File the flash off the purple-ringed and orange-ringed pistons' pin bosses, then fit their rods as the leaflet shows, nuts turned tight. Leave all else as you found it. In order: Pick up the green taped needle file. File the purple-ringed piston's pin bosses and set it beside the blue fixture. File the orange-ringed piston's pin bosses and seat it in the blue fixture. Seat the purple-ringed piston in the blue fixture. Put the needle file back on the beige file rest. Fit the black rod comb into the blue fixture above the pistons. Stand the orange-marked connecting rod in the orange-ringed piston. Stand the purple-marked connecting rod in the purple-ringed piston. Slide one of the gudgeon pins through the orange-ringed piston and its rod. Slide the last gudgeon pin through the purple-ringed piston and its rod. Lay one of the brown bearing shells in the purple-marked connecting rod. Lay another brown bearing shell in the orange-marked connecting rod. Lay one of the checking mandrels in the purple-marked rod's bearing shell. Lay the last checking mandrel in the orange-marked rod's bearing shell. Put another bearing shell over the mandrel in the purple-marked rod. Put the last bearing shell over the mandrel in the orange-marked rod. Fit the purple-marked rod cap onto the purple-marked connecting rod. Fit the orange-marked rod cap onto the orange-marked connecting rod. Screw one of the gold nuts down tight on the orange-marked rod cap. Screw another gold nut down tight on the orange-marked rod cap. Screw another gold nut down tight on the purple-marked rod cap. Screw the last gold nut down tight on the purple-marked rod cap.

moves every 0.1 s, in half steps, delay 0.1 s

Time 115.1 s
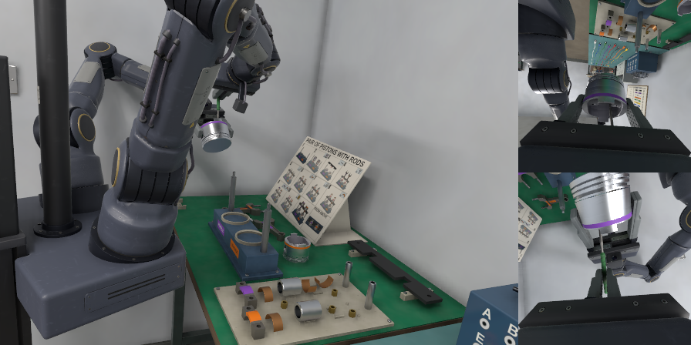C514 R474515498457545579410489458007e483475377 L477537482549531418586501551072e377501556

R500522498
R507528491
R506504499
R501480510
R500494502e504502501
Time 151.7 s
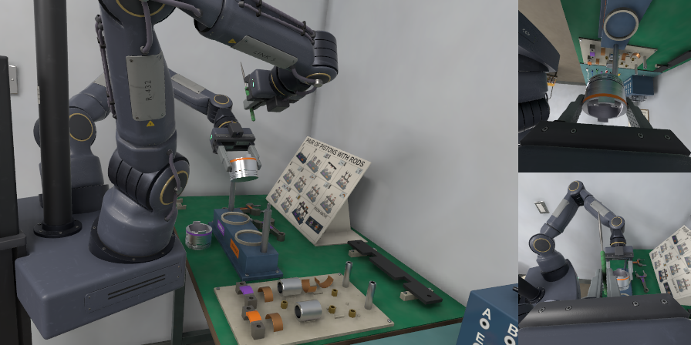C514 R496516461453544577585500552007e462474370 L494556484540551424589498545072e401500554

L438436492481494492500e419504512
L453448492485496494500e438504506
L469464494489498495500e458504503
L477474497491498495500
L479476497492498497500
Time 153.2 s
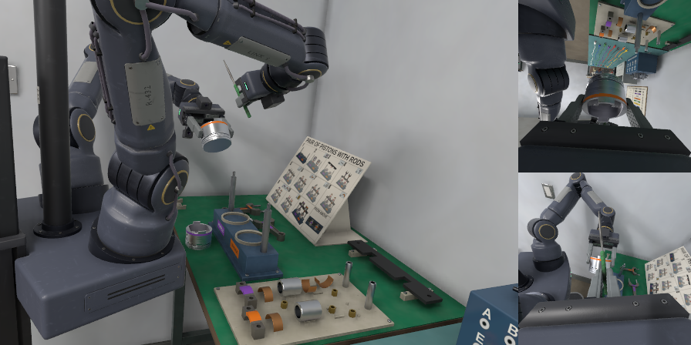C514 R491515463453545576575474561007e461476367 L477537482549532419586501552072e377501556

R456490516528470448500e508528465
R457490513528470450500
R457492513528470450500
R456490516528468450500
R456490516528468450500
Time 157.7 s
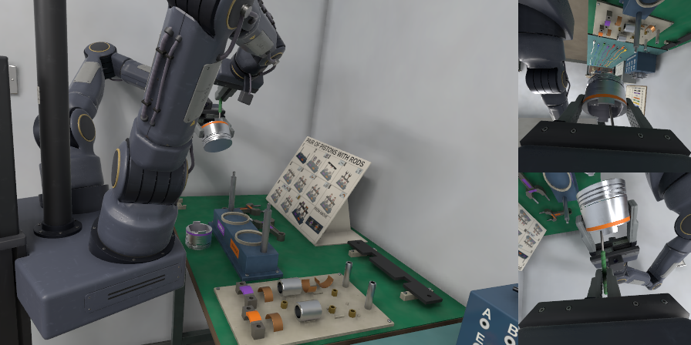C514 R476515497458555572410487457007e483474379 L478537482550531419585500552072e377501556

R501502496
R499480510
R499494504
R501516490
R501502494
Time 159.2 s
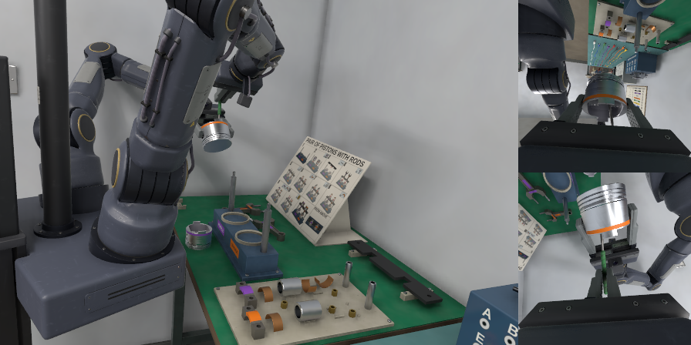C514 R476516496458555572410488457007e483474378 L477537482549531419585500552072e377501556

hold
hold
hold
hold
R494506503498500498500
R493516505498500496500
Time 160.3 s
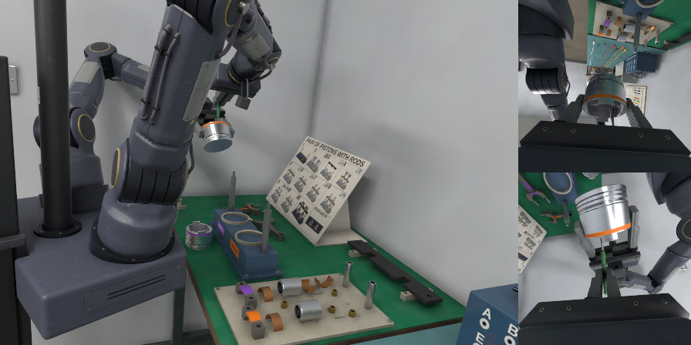C514 R475518498459557571410488458007e482473380 L478537482550531419585500552072e377501556

R501516490
R501502496
R501480508
R500494504
R501516490
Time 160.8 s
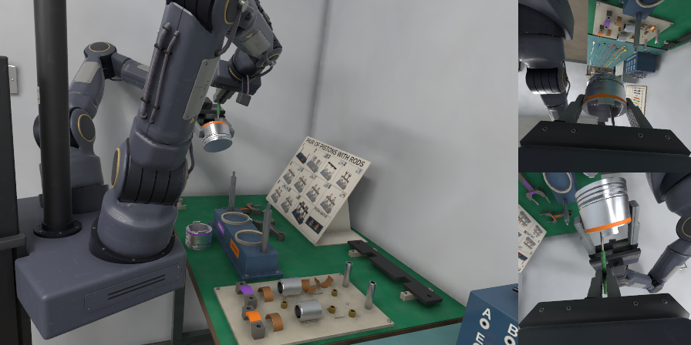C514 R475517498458557571410488457007e482472381 L478537482550531419585500552072e377501556

R501502496
R501480508
R500494504
R501516490
R501502496
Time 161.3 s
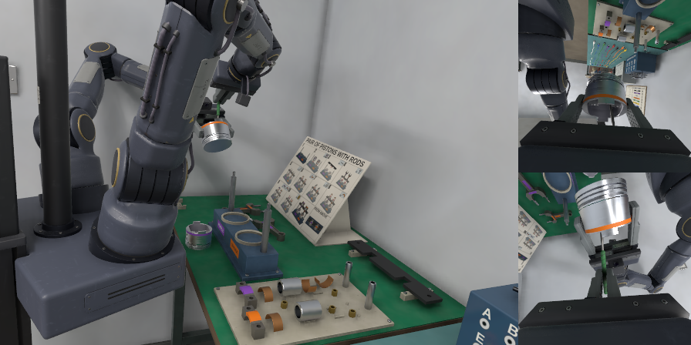C514 R475519498458557571410488457007e482472381 L477537482550531419585500552072e377501556

R501480508
R500494502
R503516490e509506491
R503502496e508504497
R499480508
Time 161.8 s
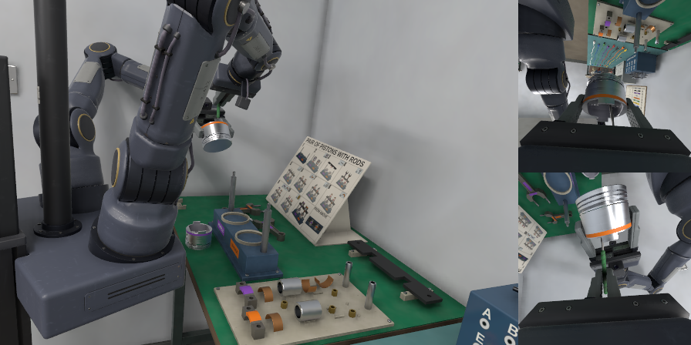C514 R475520497459557571410488457007e482473380 L478537482549531419585500552072e377501556

R499492504
R501516492
R503504496
R501482508
R500492502
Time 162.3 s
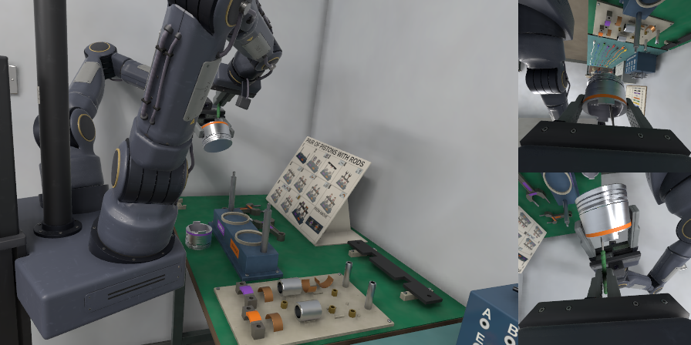C514 R475518498458557571410488458007e483473380 L478537482550531419585500552072e377501556

R501516490
R497502492
R491478505
R491476507
hold
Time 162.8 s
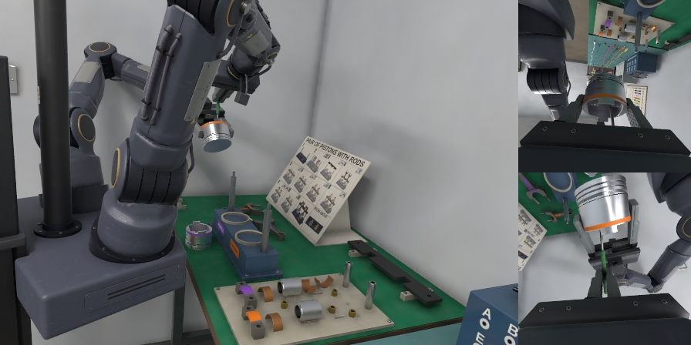C514 R474517498459557571410489457007e482473380 L477537482549531419586500552072e377501556

R498496498
hold
R496498497500498500500
R485498490505492493500
R474498483510486487500
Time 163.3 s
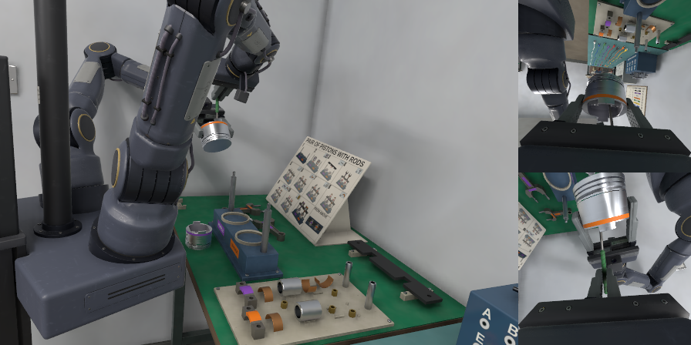C514 R473516498459557571411490456007e482473380 L477537482549531419585500552072e377501556

R465498480512482482500
R465498478512480482500
R469496482510482485500
R474502483508486487500
R486516482505492493500
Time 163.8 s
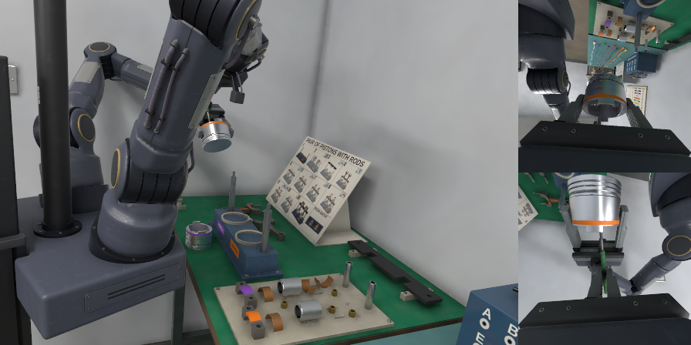C514 R465516493456556570419508442007e485477375 L477537482549531419585500552072e377501556

R498528480
R495504491
R486480502
R492494501
R503518494
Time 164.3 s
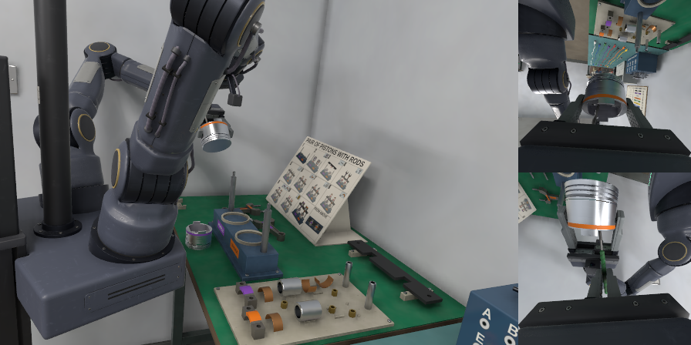C514 R464517492455556570420511440007e486479372 L477537482549531419586500552072e377501556

R499506494
R488482501
R494494499
R503518494
R500504496
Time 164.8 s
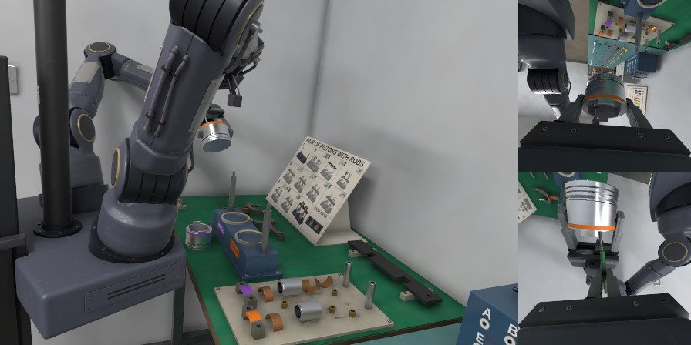C514 R464518491455555570420512441007e486479372 L477537482549531419586500552072e377501556

R488482501
R494496499
R503518492
R500504496
R488480503
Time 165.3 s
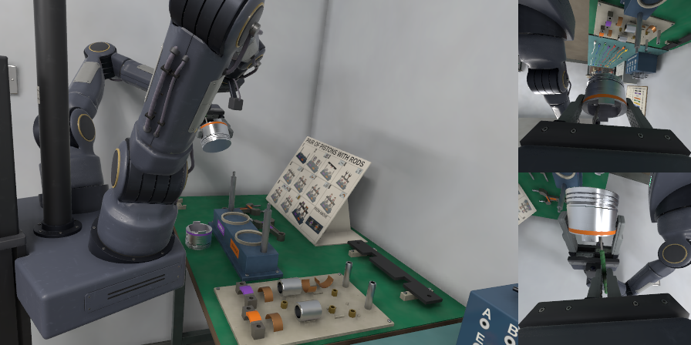C514 R465519491455555570420511440007e486479372 L477537482549531419586500552072e377501556

R494494499
R505518491
R499504494
R488482503
R494494501
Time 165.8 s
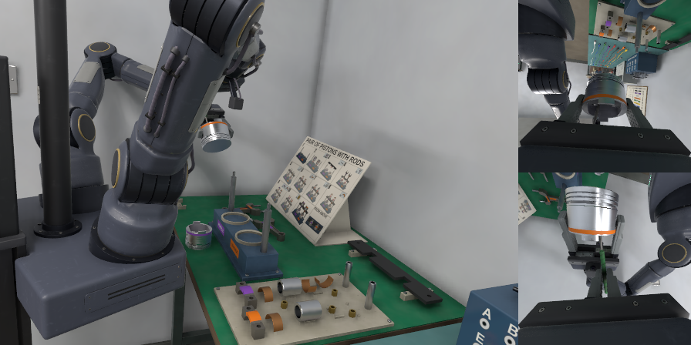C514 R464518491455555570420511440007e486479372 L477537481549531419586500552072e377501556

R503518492e508506497
R499504494
R488482501
R494494501
R505518493
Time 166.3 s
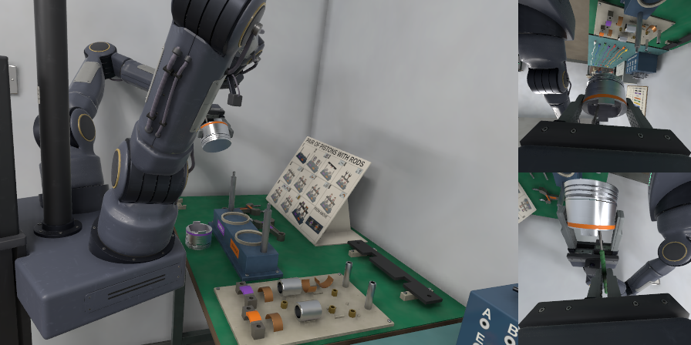C514 R464517492455555570420511440007e487479372 L477537482549531419586500552072e377501556

R504506498
R495478509
R493476509 L498498500
R496490502
hold
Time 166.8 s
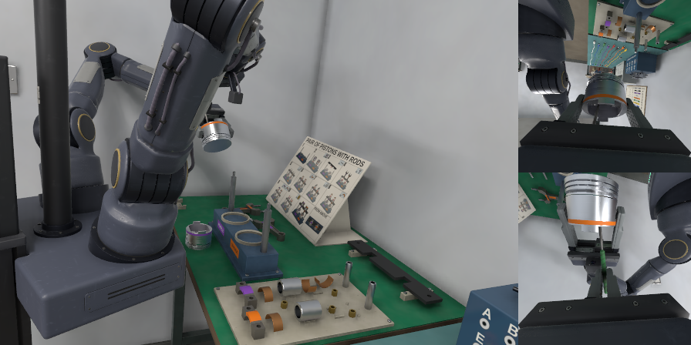C514 R464516493455556570420510440007e486478373 L477537482549531419585500552072e377501556

hold
R498496500502500500500
R498498500504500500500
R501514492
R502526484
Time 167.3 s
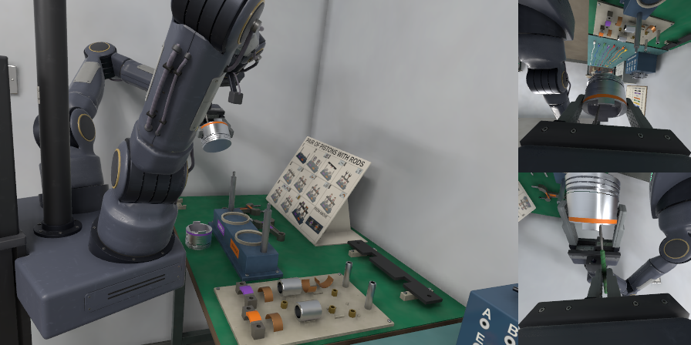C514 R464516493455554571420511441007e486478373 L477537482549531419585500552072e377501556

R495504493
R486480502
R492494499
R503518494
R500506496
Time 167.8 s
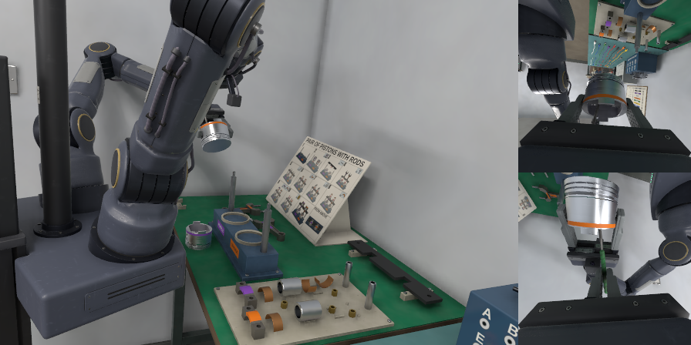C514 R464517492455554571420512441007e486479372 L477537482549531419586500552072e377501556

R488480501
R494494499
R505518493
R500506496
R488480501
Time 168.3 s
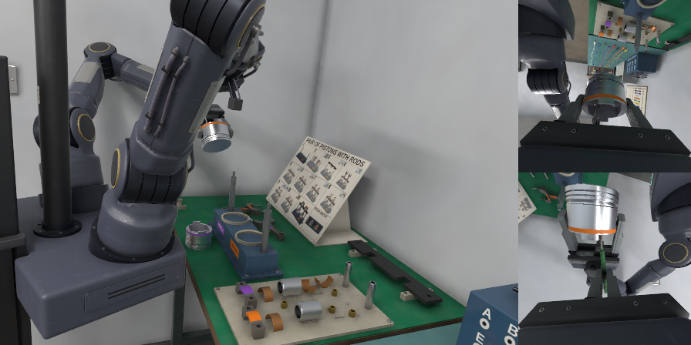C514 R464519491455554571420512441007e487480372 L477537482549531419585500552072e377501556

R494494499
R505518493
R500504496
R488480501
R494494499
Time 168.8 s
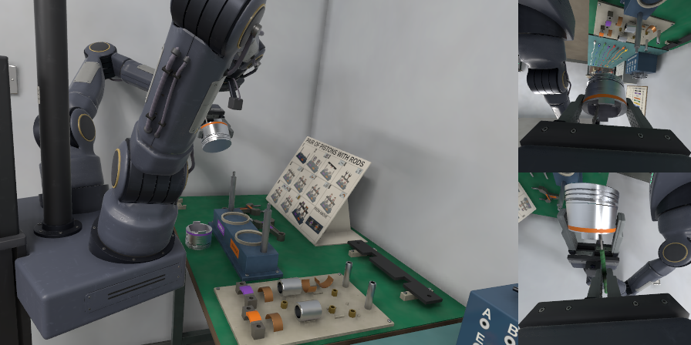C514 R464517491455554571420512441007e486479372 L477537482549531419586500552072e377501556

R505518493
R500504496
R488480503
R494494499
R503518494
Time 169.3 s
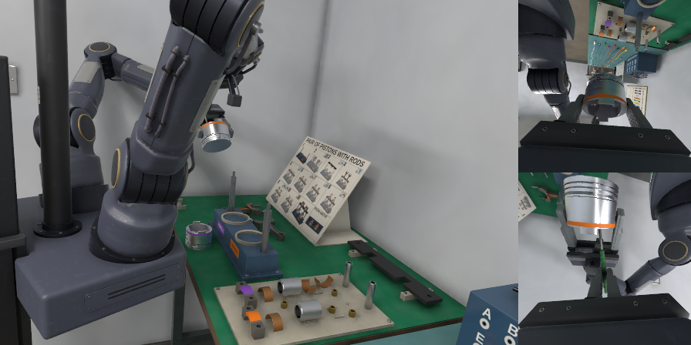C514 R463516492455554571420512441007e486479372 L477537482549531419585500552072e377501556

R500504496
R488480501
R494494499
R505518493
R504504500
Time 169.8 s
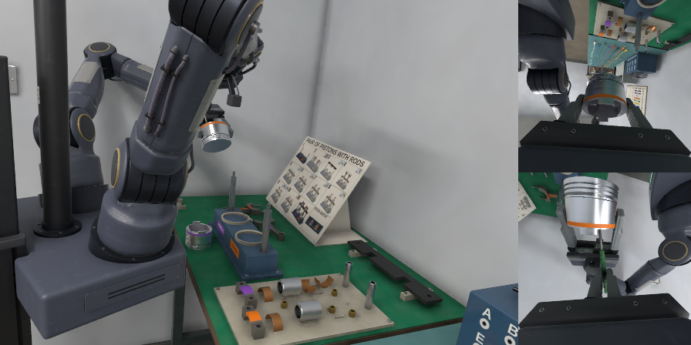C514 R464517492455554571420512441007e486479372 L477537482549531419585500552072e377501556

R497478508
R495476509
hold
hold
R498498498
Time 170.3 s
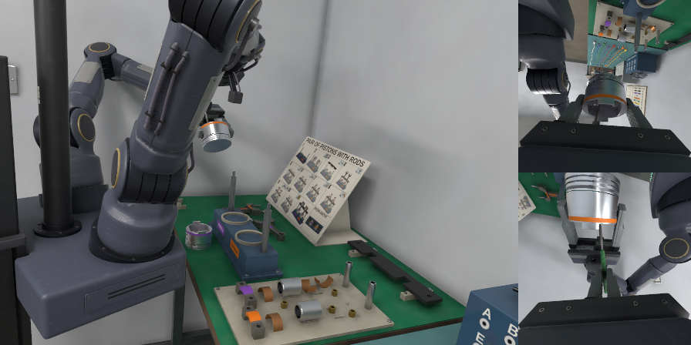C514 R464515493455555571420511441007e486478373 L477537482549531419585500552072e377501556

R498498498
R499494494
R503494490
R504510483
R502524482
R495504493
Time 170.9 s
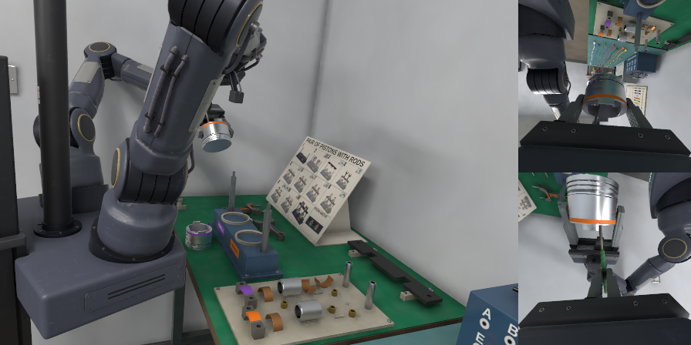C514 R465515491455554571420511441007e486479371 L477537482549531419585500552072e377501556

R486482502498500502500
R492494499
R503518492
R500504496
R488482503
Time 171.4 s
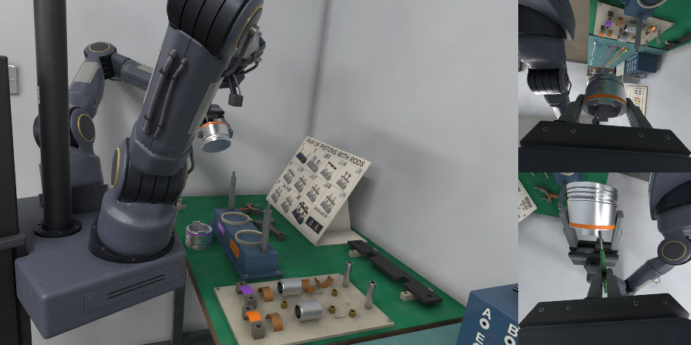C514 R465517490455554571420512441007e486480370 L477537482549531419586500552072e377501556

R492494499e506502501
R503518492
R499504494
R488482503
R492496501
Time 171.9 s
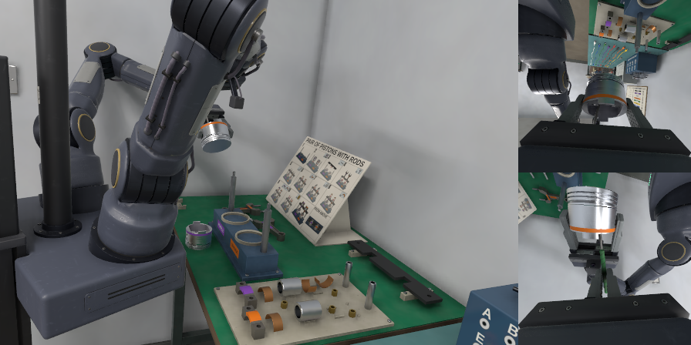C514 R465517490455554571420512441007e487481370 L477537481549531419586500552072e377501556

R503518494
R499504494
R488480501
R492496499
R503520494
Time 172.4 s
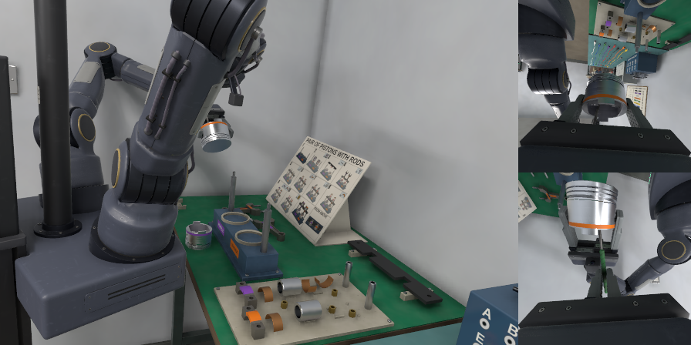C514 R464515490455554571420511441007e487480371 L477537481549531419586500552072e377501556

R500504496
R488480501
R494496499
R505520491
R499504494
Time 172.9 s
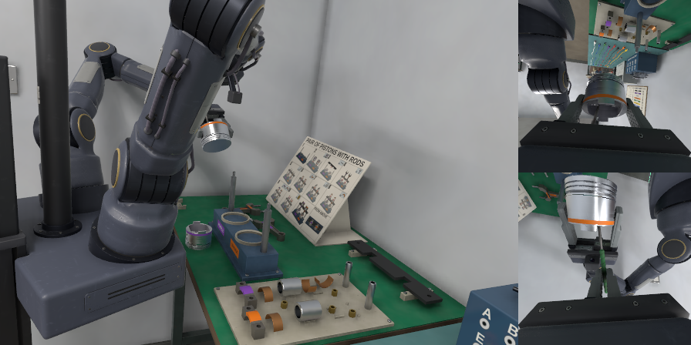C514 R464515491455554571420512441007e486480371 L477537482549531419586500552072e377501556

R488480501
R492494501
R505520493
R504506498
R497478508
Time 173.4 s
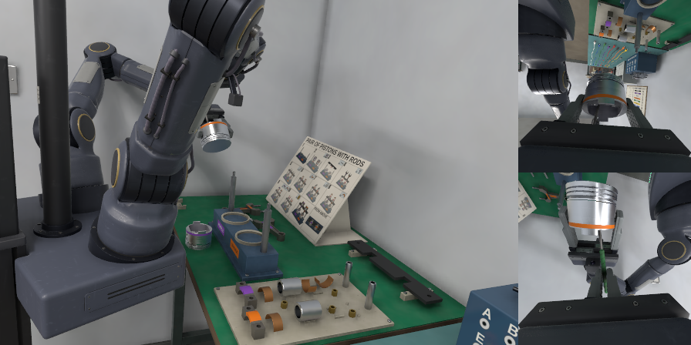C514 R465517490455554571420512441007e486480370 L477537482549531419585500552072e377501556

R493476509
hold
hold
hold
hold
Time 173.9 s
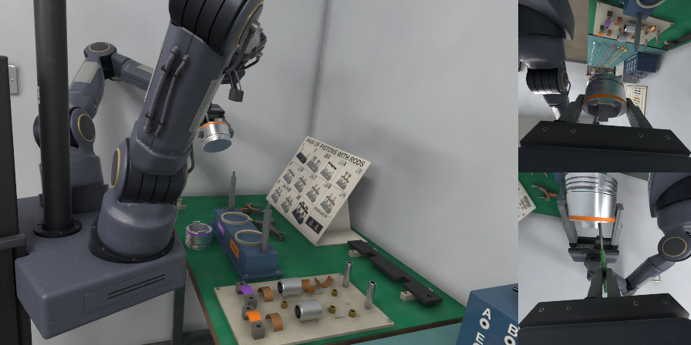C514 R464514492455554571420510441007e486479372 L477537482549531419585500552072e377501556

R511500509497508506500
R525502519492514513500
R531504524488518518500
R531504524488518518500
R527502521490516515500
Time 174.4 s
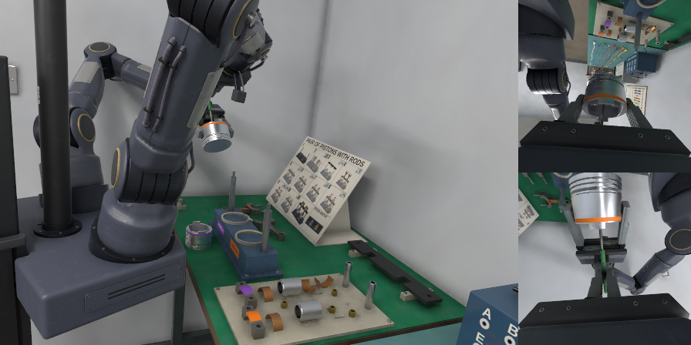C514 R469514495456554572415500448007e484476376 L477537482549531419585500552072e377501556

R522504515491514511500
R516518502495508507500
R513528492
R508506499
R501480510
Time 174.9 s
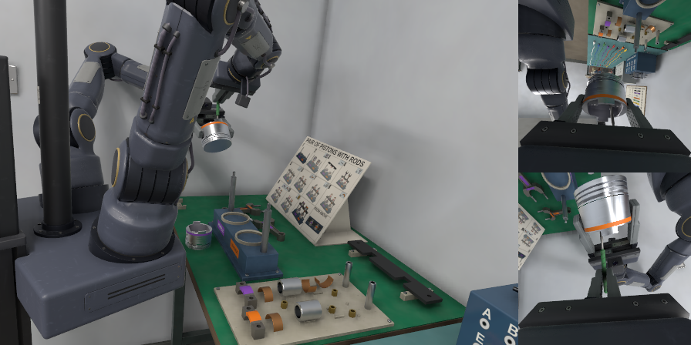C514 R475518498457555572411488456007e482473381 L477537482550531419585500552072e377501556

R500492502
R501516490
R501504496
R501480508
R500492504
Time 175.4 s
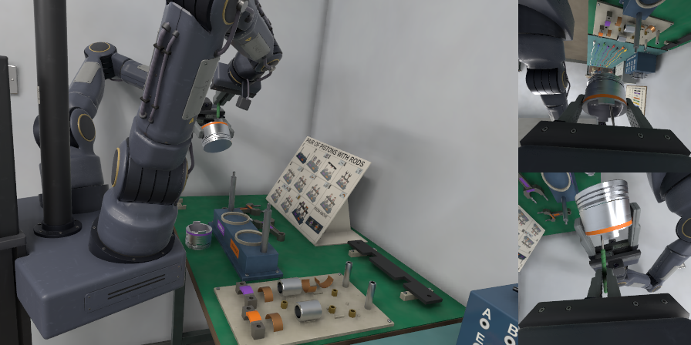C514 R475518498457555572411487457007e482472381 L478537482550531419585500552072e377501557

R501516490
R501504496
R499480508
R500494502
R501516490
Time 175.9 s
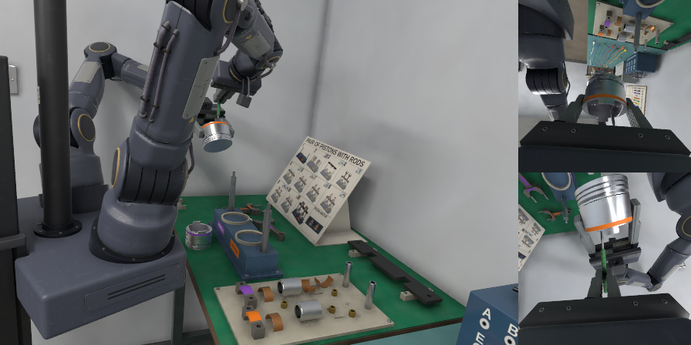C514 R475517499457555572411487457007e481472382 L478537482550531419585500552072e377501556

R501504496
R501480508
R500494502
R501516490
R501502496
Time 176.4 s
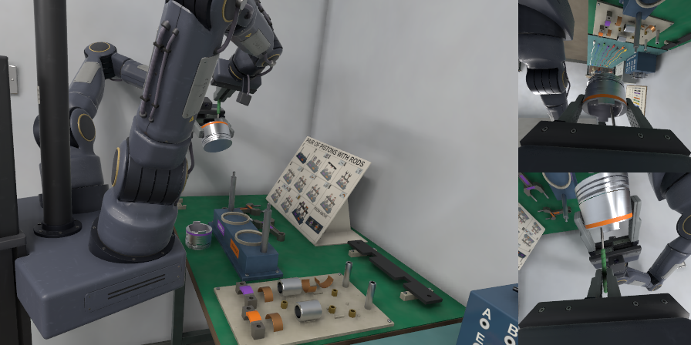C514 R475517499457555572411488457007e481472382 L477537482549531419585500552072e377501556

R499480508
R500494504
R501516490
R501502496
R499480508
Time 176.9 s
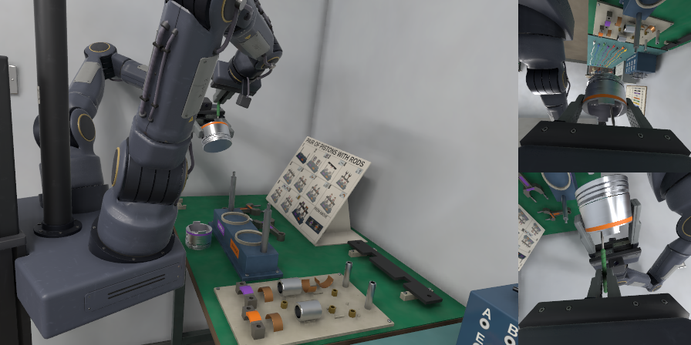C514 R475518498457555572411488457007e481472381 L477537482549531419585500552072e377501557

R500494502
R501516490e509510489
R497502492e509508489
R488476503
R478464503505494491500
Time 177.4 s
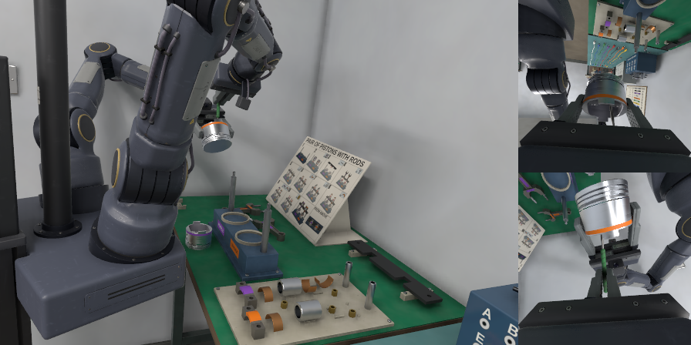C514 R475518498458555572411488457007e482473380 L477537482549531419585500552072e377501556

R469468494508488485500
R470466488508486487500
R476462489507490491500
R487462494503494496500
R494464497
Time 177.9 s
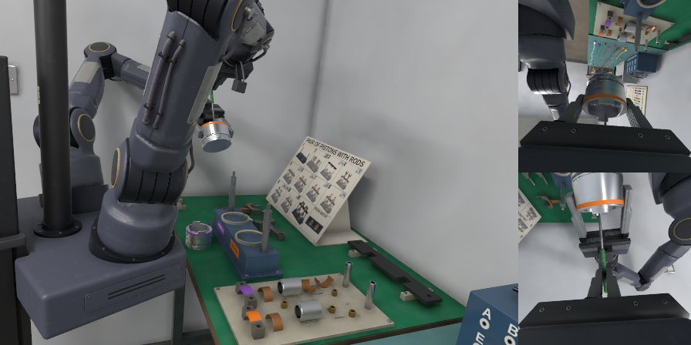C514 R469509497457555572414499449007e483475377 L477537482549531419585500552072e377501556

R498478498
hold
R498498498502500500500
hold
hold
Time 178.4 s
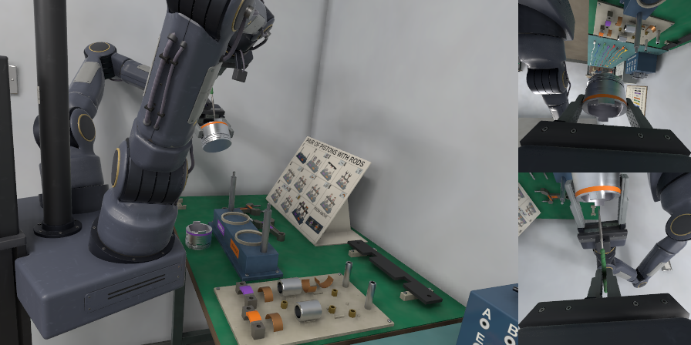C514 R468504497457555571415500448007e483475377 L477537482549531419585500552072e377501556

R493512491502496498500
R488526483505492493500
R487530479507492493500
R487528479507492493500
R487526479505492493500
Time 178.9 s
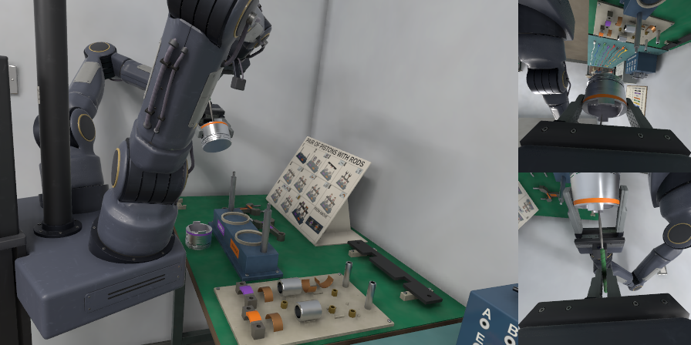C514 R467508494455554572417505444007e485477374 L477537482549531419585500552072e377501556

R490526483505494493500
R496532482503496496500
R502532482
R495506491
R486482502498500500500
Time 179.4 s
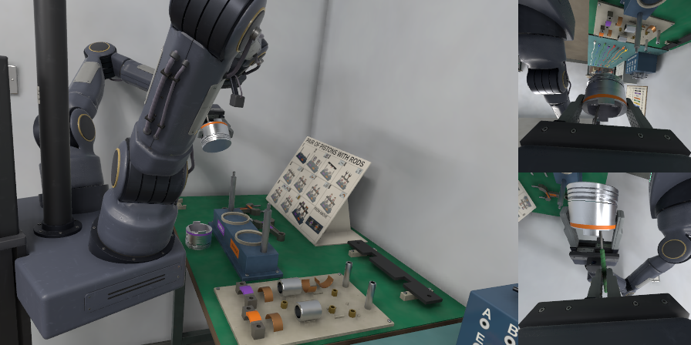C514 R465517490454553572420511441007e487481370 L477537482549531419586500552072e377501556

R492494499
R503518492
R499504494
R488480503
R494494501
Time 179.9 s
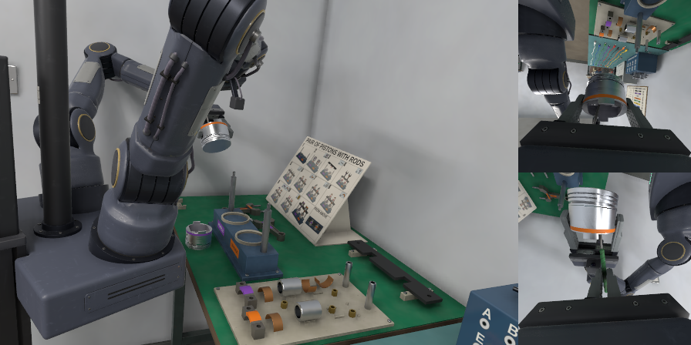C514 R465516489455553572420512441007e487481369 L477537481549531419586500552072e377501556

R503518494
R497504494
R488480501
R494494499
R503518494
